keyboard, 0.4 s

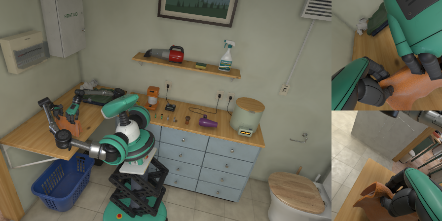R -580 1003 1367, 1 100 -1, -33 0 -94, 5, tips 17 40 122, 20 61 126, 4 59 126, -12 55 122, -28 55 109. L -707 1004 1396, 0 100 0, -13 0 -99, 5, tips 17 -41 122, 22 -61 125, 4 -61 126, -12 -56 122, -28 -57 109. Base. Camera 2011, 5 52 85, 99 -10 0

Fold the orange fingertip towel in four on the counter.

R> x5 L> x5
